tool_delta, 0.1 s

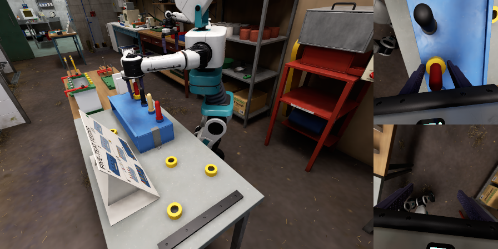R -150 367 1651, 0 100 0, 67 0 74, 128. L -340 507 1077, 0 100 1, -84 0 -54, 65. Base. Camera 643, -3 57 82, 100 4 0

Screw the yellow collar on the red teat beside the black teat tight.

R500500500 L501499502500501452500 B500500500
